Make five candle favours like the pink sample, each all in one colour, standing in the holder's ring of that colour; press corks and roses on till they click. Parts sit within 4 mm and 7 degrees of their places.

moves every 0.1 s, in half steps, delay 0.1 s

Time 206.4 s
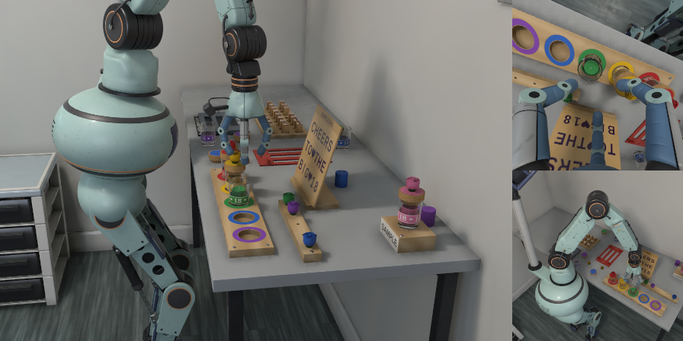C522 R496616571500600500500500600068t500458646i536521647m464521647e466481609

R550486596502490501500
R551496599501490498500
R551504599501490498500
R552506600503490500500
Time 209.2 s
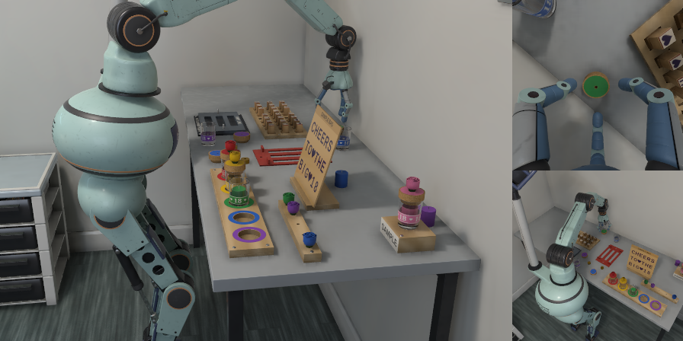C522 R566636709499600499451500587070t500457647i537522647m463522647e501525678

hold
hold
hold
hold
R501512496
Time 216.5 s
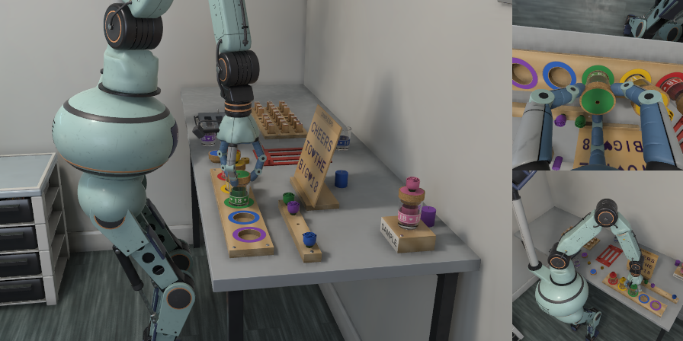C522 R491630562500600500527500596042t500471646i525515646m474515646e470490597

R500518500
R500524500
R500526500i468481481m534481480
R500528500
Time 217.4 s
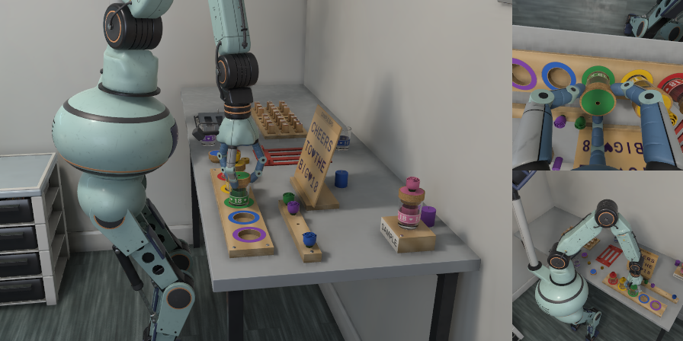C522 R491631562500600500527500596042t500472645i525515645m474515646e470491597

R500488500
R500486500
hold
R500498500
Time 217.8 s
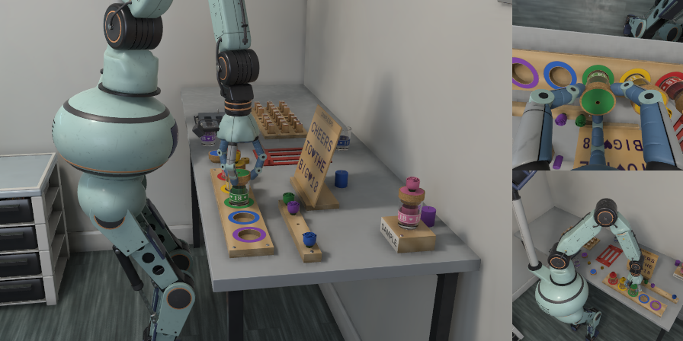C522 R491629562500600500527500596042t500472645i525515645m474515646e470490597

hold
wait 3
R500504500
R500508500
R500510500
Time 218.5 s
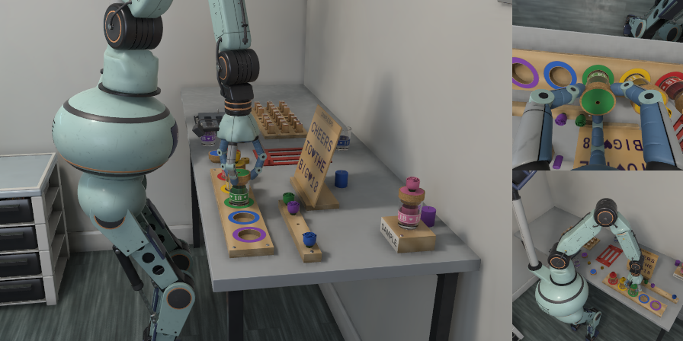C522 R491629562500600500527500596042t500472645i525515645m474515646e470490597

Rt500519492i475485487m526485487
R499502502t500507498i491495497m510494497
Rt500499500i501500500m499500500
Rt500497500i502502500m498502500
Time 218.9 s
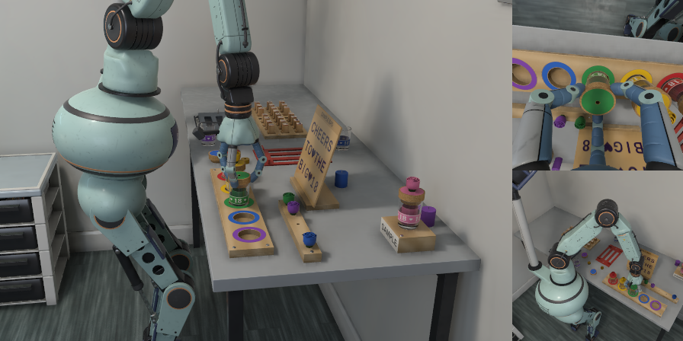C522 R491631563500600500527500596044t500471646i526515646m473515646e470490597

R500500500t500496500i503502500m497502500
hold
Rt500499500
Rt500498500i502501500m499501500
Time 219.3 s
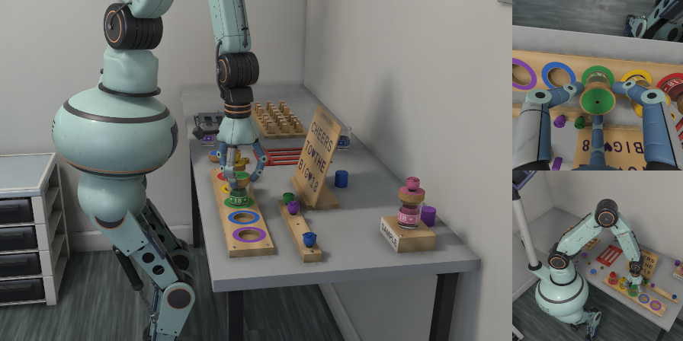C522 R491631563500600500527500596051t500467646i529517646m470517646e470490597

Ri502501500m499501500
Rt500498500i502501500m499501500
Rt500498501
hold
Rm499500500
R500498500t500496500i504502500m496502500
R500488500t500496500
R500476500
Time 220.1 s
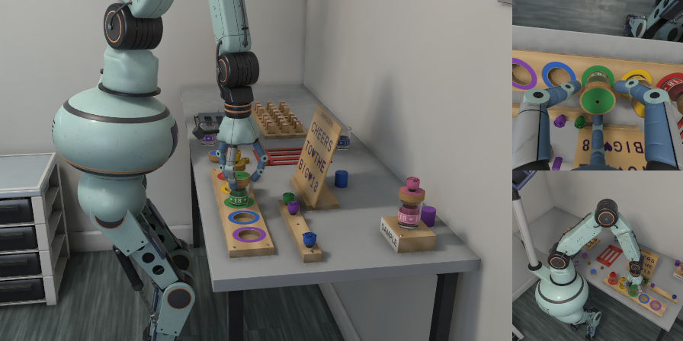C522 R491630563500600500527500596060t500462647i532519646m467519646e470490597

R500460500
R506452499500502500500t500506500i495497500m505497500
R522464497500512500500t500503500i497498500m503498500
R541486496500522500500t500512497i486491496m515491496
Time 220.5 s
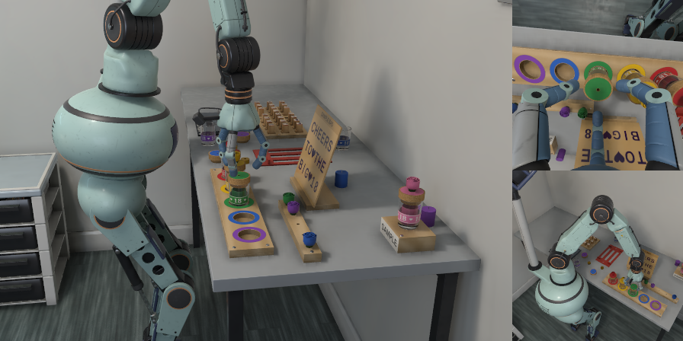C522 R492622562500600500529500596059t500463647i532519646m467519646e467486601

R548500493500528500500t500505500i497498500m504498500
R546508492500532500500i497499501m503498501
R540512493500534500500t500500501i500500501m500500501
R539512495500532500500t500512496i485492495m515491495
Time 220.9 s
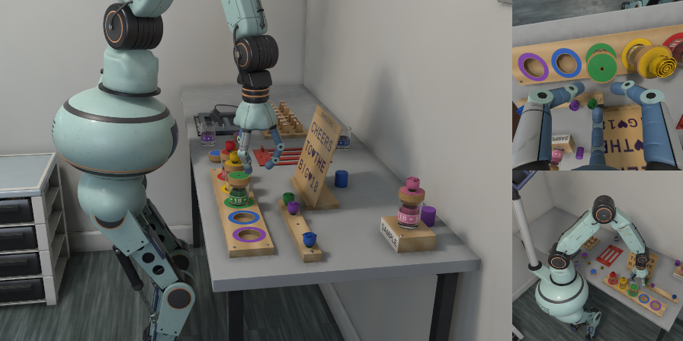C522 R502622561500600500549500587046t500469646i527516646m474515646e470488601

R539512495500532500500t500502500i499499500m501500500
R539512495501534498500t500506498i493496498m507496498
R539514495501534498500t500495502i507504503m493504503
R542516494500532500500
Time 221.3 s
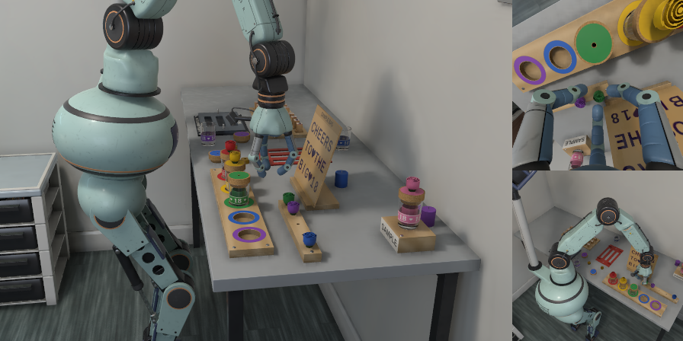C522 R510625560500600500570500572032t500475645i520512644m480512645e475492600

R542522494500528500500
R539526495498522499500t500498501
R526522495498514499500
R511514498
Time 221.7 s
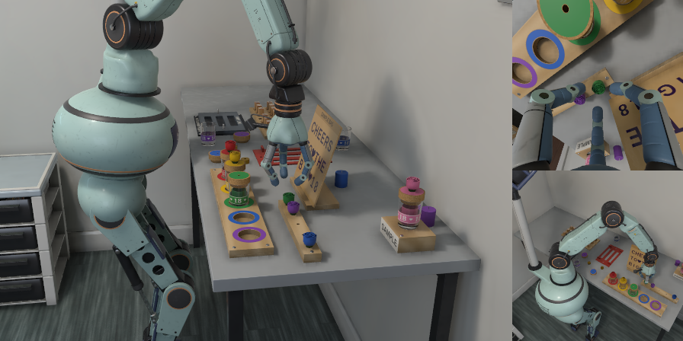C522 R519630558499600500582501557043t500471647i525515646m475514647e481499598

R504506501501502498500
hold
hold
hold
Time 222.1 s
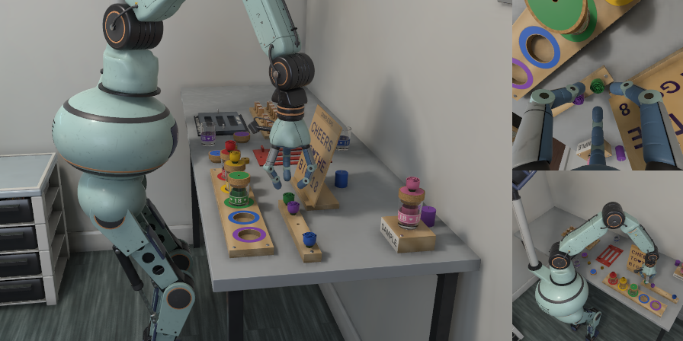C522 R520631559500600500583500556043t500470647i525515646m475514647e482500598

hold
R498508499
R498518499
R500528500
R500534500
R500534500
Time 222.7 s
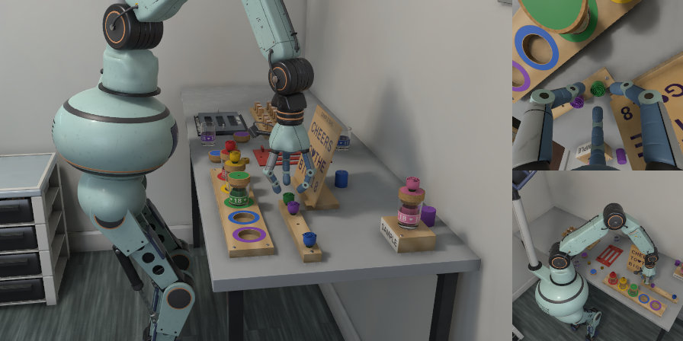C522 R520634558500600500583500556043t500470647i525515646m475514647e483502597

R500528500t500505500i496498500m504497500
R500518500
R500510500t500505500i496498500m504497500
Rt500505500i496498500m505498500
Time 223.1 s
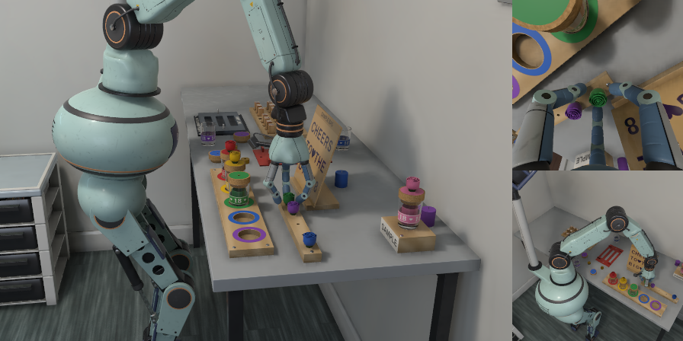C522 R520640558500600500583500556037t500474647i523514646m477513647e485506595

Rt500505500i496498500m505498500
Rt500505500i496497500m505498500
Rt500505500i496497500m505497500
Rt500505500i496497500m501499500
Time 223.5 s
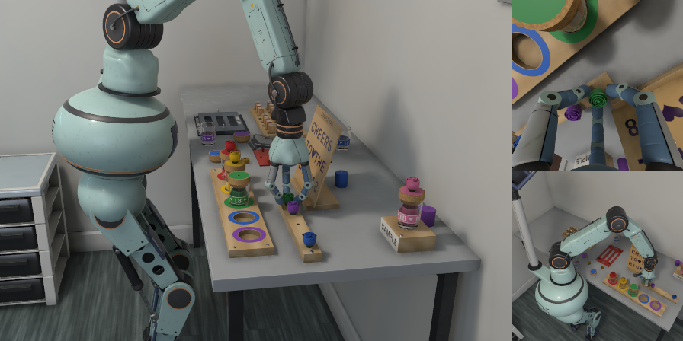C522 R520641558500600500583500556026t500480647i519511647m482510647e485507595

Rt500505498i493496497m507496497
Rt500515492i481489489m520488488
Rt500522486i472484480m529483479
R500498500t500518490i477487485m524486484
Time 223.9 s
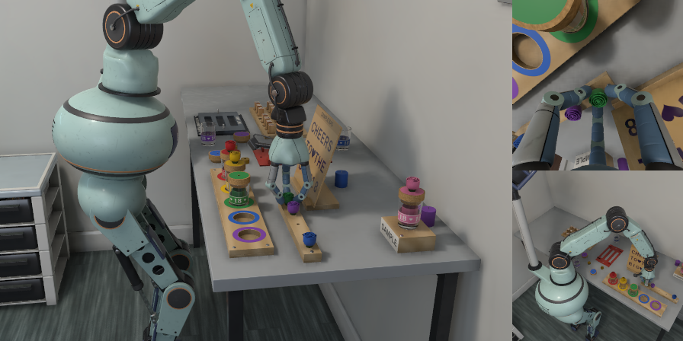C522 R520641558500600500583500556022t500482646i517510646m484510647e485507595

R497488500t500517491i478487486m523487485
R492474501500498500500
R478454503499494502500
R460438507499490502500t500519490i475485483m526485483
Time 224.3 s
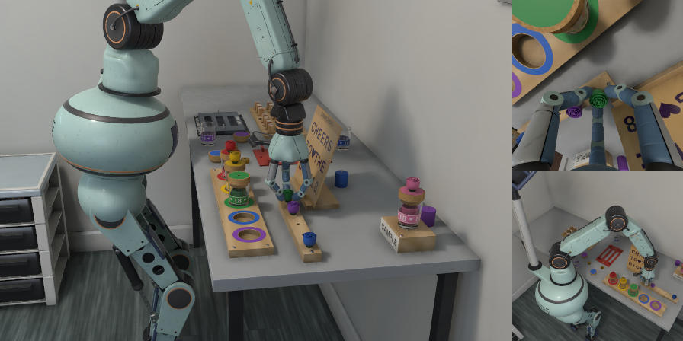C522 R519638558500600500583500556021t500483646i517510646m484509646e484504595

R443430509500480500500t500520489i474485482m526485482
R427430510500472500500t500521488i472484481m527484481
R422434511500468500500t500523487i470483478m530483478
R423444512500468503500t500523486m531482477
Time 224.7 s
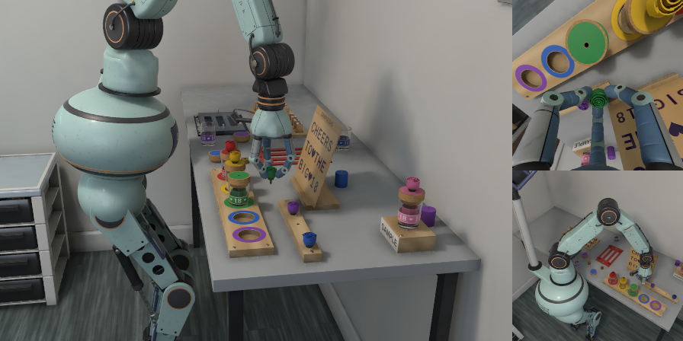C522 R507624560501600499574500567021t500483646i517510646m484509646e474491600

R430466510500474503500
R444490508500482503500
R468508503
R487512500502496501500
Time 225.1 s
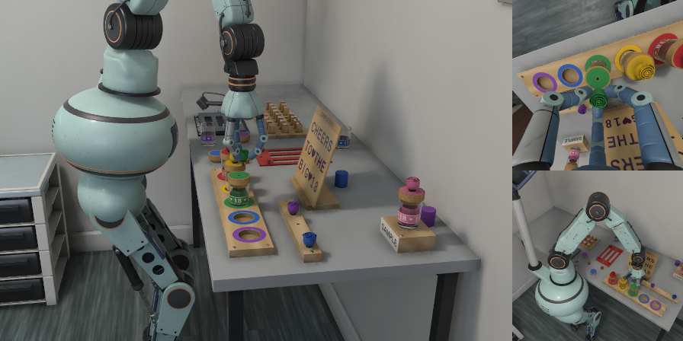C522 R492616562500600499560500580021t500483645i517510646m485509646e464482604

R497508500
hold
hold
Rt500523487i469483477m530483477
hold
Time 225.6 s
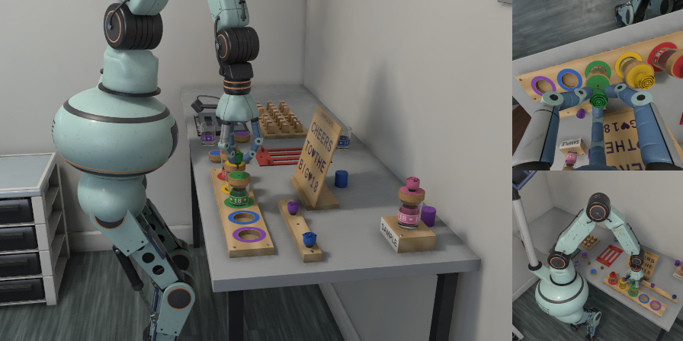C522 R491617563500600500558500581021t500483645i517510646m485509646e464483603

hold
R503510500
R506518499
R504522498
R501522498
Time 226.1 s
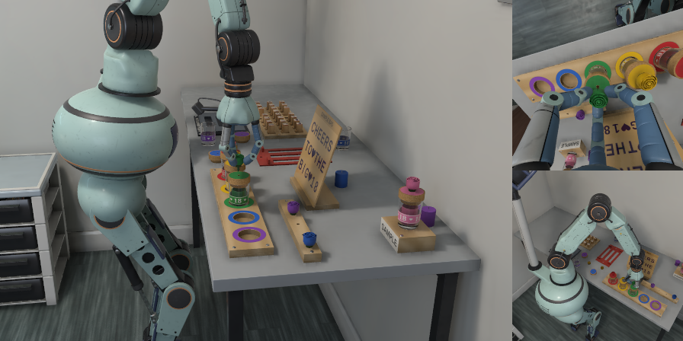C522 R491619562500600500558500581021t500483645i517510646m485509646e465484602

R500518500
R500512500
R500506500
hold
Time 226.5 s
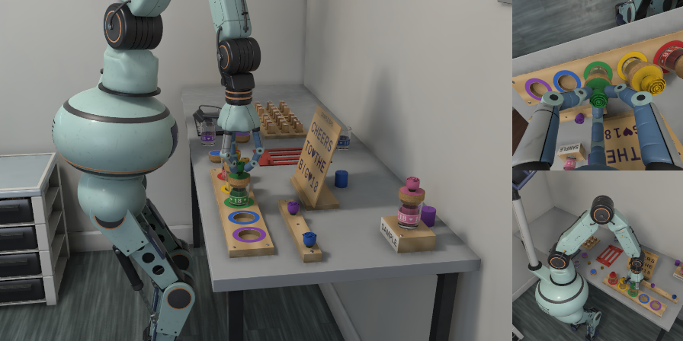C522 R491623562500600500558500581021t500483645i517510646m485509646e467486600

hold
R500506500
R500514500
R500516500
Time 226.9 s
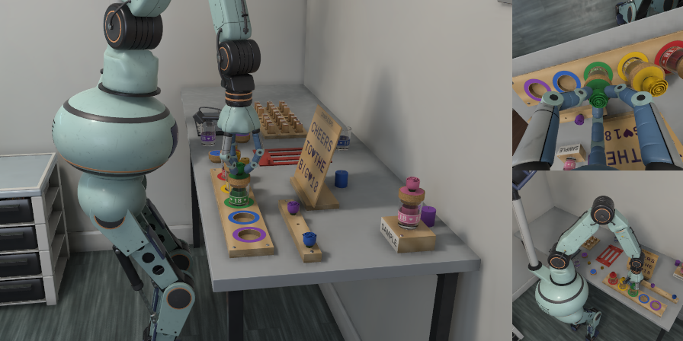C522 R491624562500600500558500581020t500483645i517510646m485509646e468486600

R500518500
R500520500
R500522500t500523486i470483479
R500522500500500500500
R502520501
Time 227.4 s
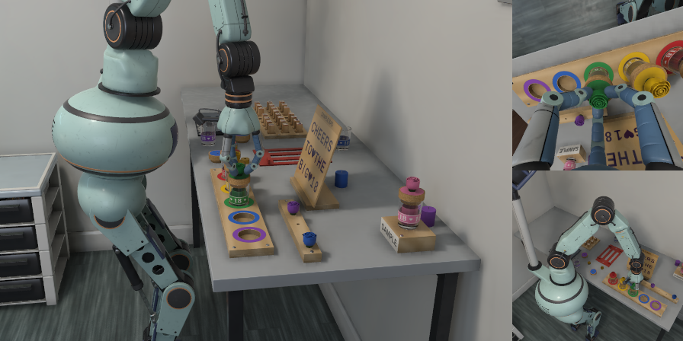C522 R491625562500600500558500581020t500484645i517510645m485509645e468487599

R502512501
R500502500
R500494500
R500488500
R500488500
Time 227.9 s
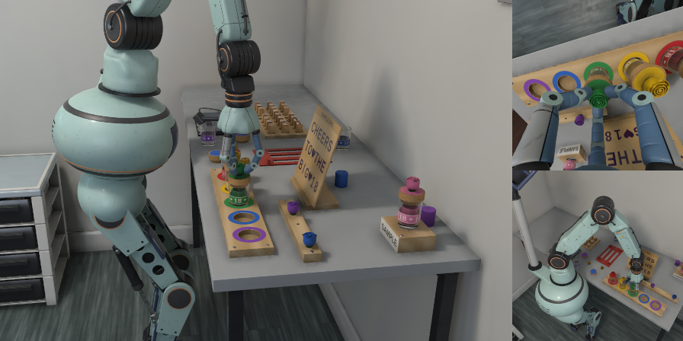C522 R491624562500600500558500581020t500483645i517510645m485509645e468487600

R499492502
hold
hold
hold
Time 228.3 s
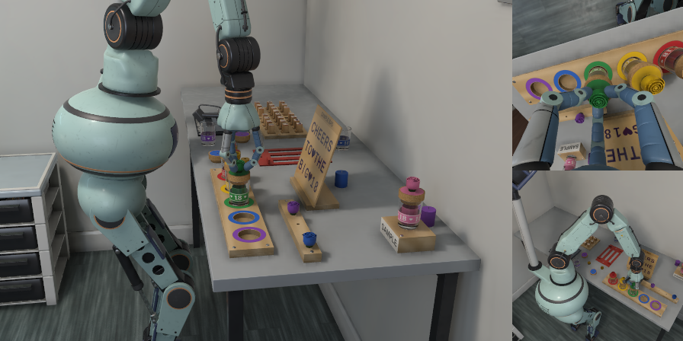C522 R491623562500600500558500581020t500483645i517510645m485509645e467486601

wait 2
R500504500
R500508500
R500508500
R500506500t500518491i476486485m523486485
Rt500506497i491495496m509495496
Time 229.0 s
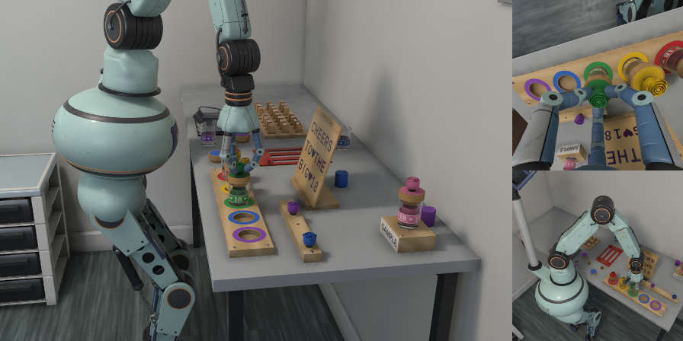C522 R491624562500600500558500581020t500483645i517510645m485509645e467486600

Rt500499500i501500500m499500500
Rt500497500i502502500m498502500
hold
hold
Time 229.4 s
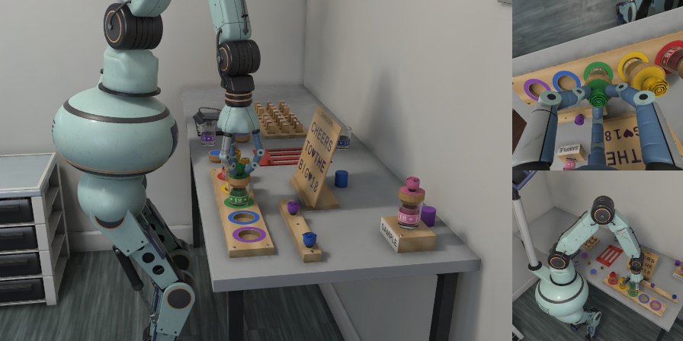C522 R491624562500600500558500581026t500480645i520511646m482511646e468487600

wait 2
R500486500t500494500i505502500m494503500
R500470503t500492501i505503501m493503501
R504448515t500481501i515509501m483509501
R510434530t500484501i514508501
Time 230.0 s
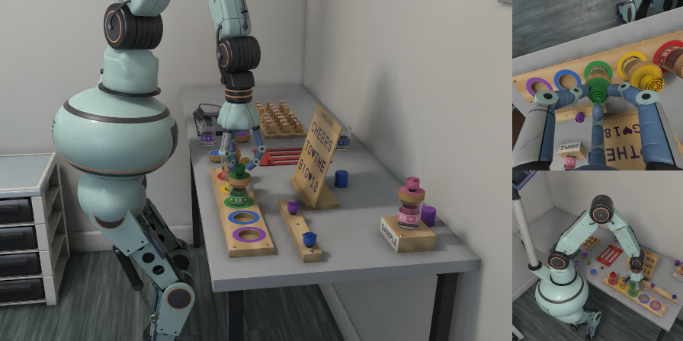C522 R491621563500600500558500581035t500475646i522513646m478513646e466485602

R519438557500498500500t500488500
R530450583t500495500m495503500
R537466593502496501500
R541478599502494501500
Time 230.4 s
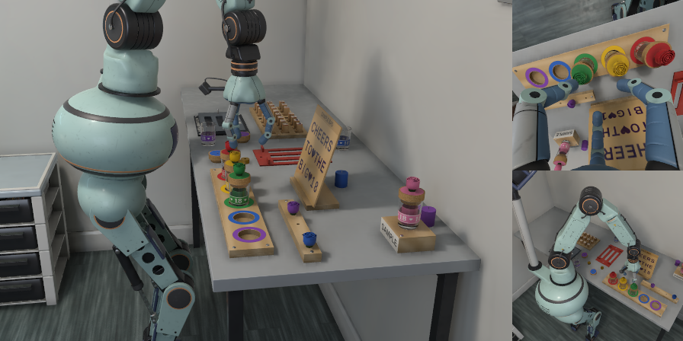C522 R495608574500600499558501582066t500459646i535521647m465520647e461476614

R545490599500494500500
R548498599501494498500
R550504596503494500500
R552506594503494500500
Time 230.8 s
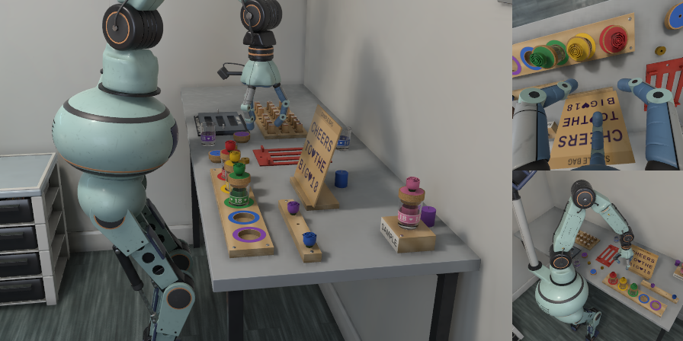C522 R505605596500600499554501584067t500459646i536521647m464521647e461473626

R556508595501492498500
R559508595501492498500
R561508591503492500500
R564506588503492500500
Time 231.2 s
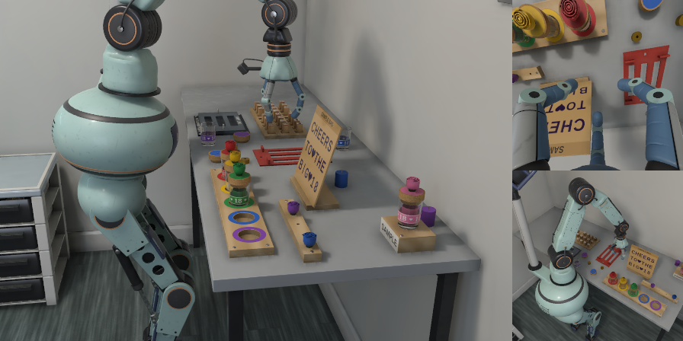C522 R516607616500600499549501587067t500459646i536521647m464521647e466475634

R565506587501492498500
R566508585501492498500
R570508583503494500500
R573506583503494500500
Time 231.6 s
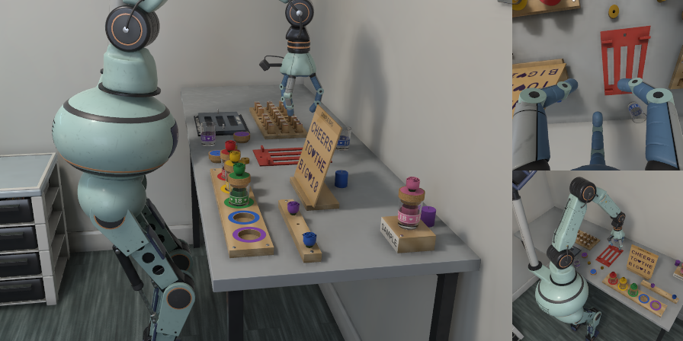C522 R530608635500600499544501590067t500459646i536521647m464521647e474479641

R574508581501494498500
R575512577500494500500
R577520573501494498500
R577528571501494498500
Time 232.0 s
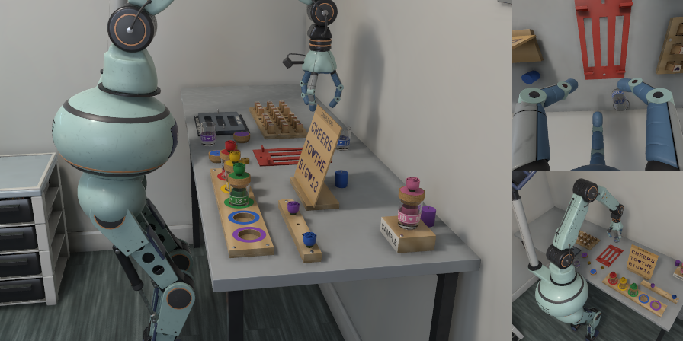C522 R546610653499600499540501592067t500459646i536521647m464521647e484487648

R573540565501496498500
R567550558501496498500
R551552541
R535552527
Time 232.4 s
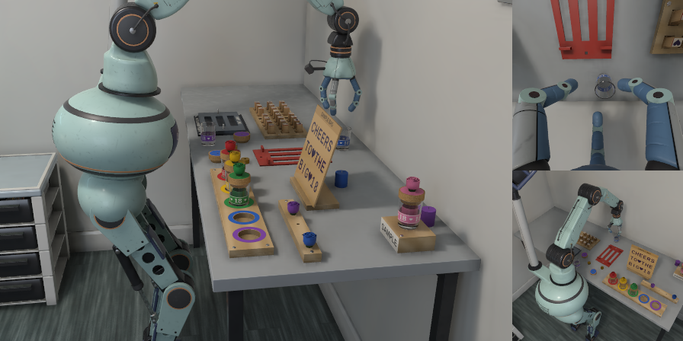C522 R562618667499600499537501593067t500459646i536521647m464521647e495501655

R516538512
R505522504
R503508500
R501504498
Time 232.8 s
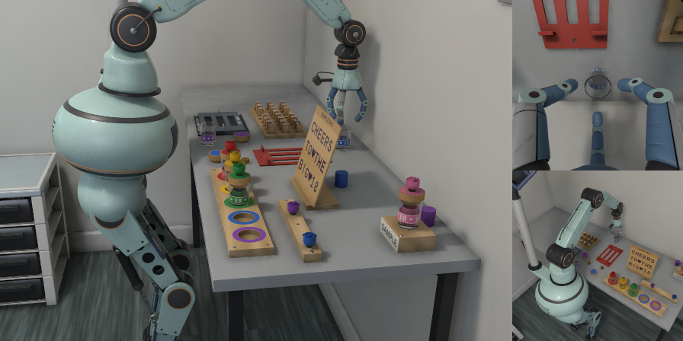C522 R567627671500600499536501593067t500459646i536521647m464521647e500510657

hold
hold
hold
R497506500
R497516500
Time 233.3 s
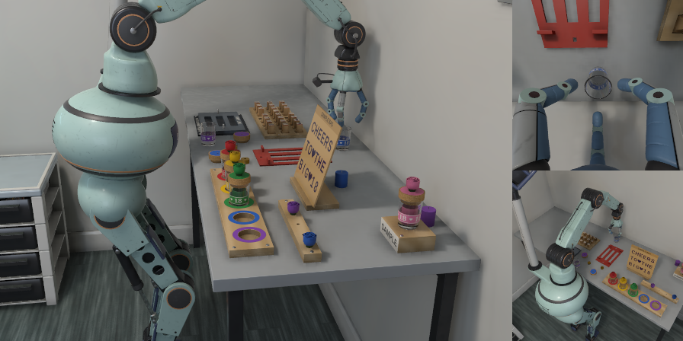C522 R567627671500600499536500593067t500459646i536521647m464521647e500510657

R497530500
R498538499
R500534500
R500528500t500505500i496497500m505497500
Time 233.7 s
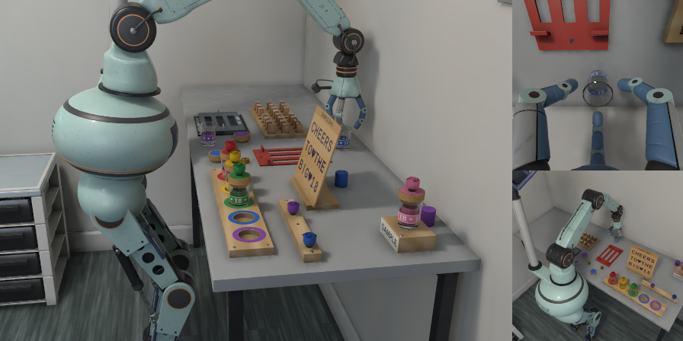C522 R566633671500600499536500593067t500459646i536521647m464521647e502513658

R500518500
R500510500t500505500i496498500
R500504500t500505500i495498500m505497500
Rt500505500i495498500m505497500
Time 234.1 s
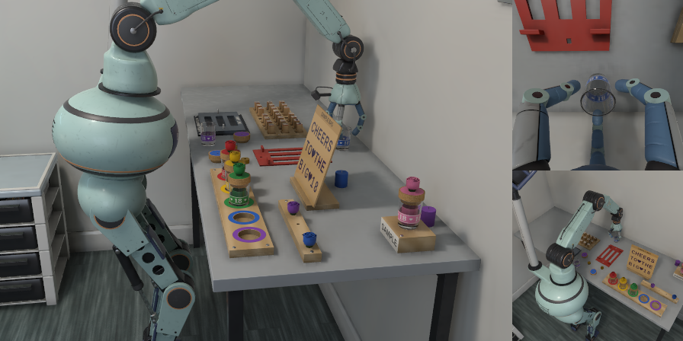C522 R566637671500600499536500593058t500464646i533519647m469518647e503516658

Rt500505500i496497500m505497500
Rt500505500i496497500m505497500
Rt500505500i496497500m505497500
Rt500505500i496498500m502499500
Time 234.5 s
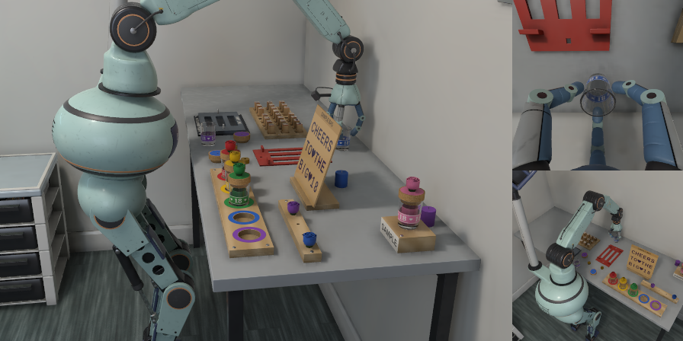C522 R566637671500600499536500593047t500469646i528516647m473515647e503516658

Rt500503499i495498498m505497498
Rt500509496i487493495m513492494
R500498500t500515494i480488491m521488490
R500486500t500516494i480488491m521488490
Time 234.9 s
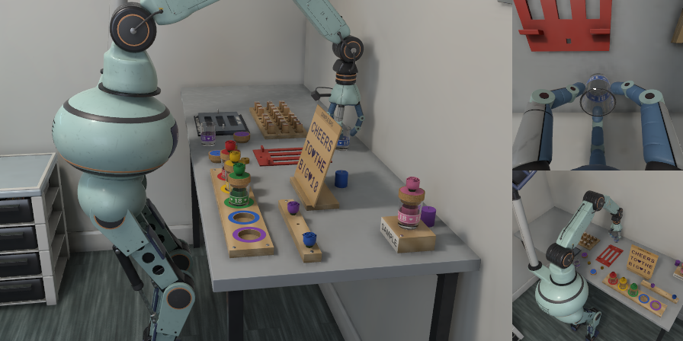C522 R566637671500600499536500593043t500471646i526515646m475514646e503516658

R497470498
R484450491
R469434481500498500500
R449430469t500516494i481487491
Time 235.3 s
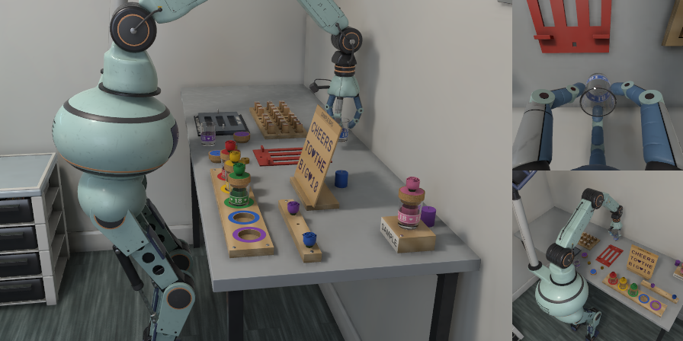C522 R564629669500600500536500593041t500471646i525516646m477513646e501510657

R433436457i481485491m517491492
R421448448499498502500
R418458443499496502500
R417470437
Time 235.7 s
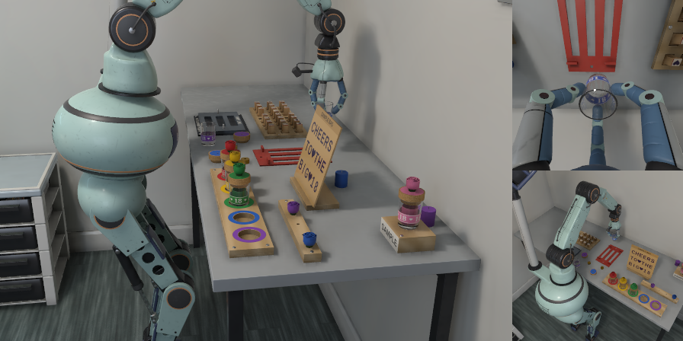C522 R549616660501600499534500594041t500471646i525516646m478513645e490494652

R417478430500498503500i482484491
R421484428500496503500
R424486425499496502500
R426486422499496502500
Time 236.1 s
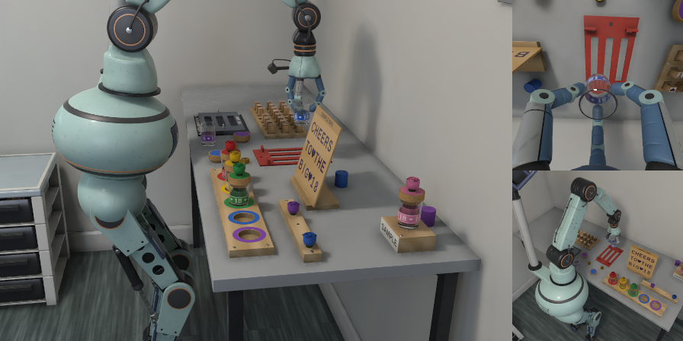C522 R532612644500600500532500595041t500471646i526516646m478513645e478482645

R429486419499496502500
R434486415500496500500i482483490m516491493
R438486413499496502500
R441486408499494502500
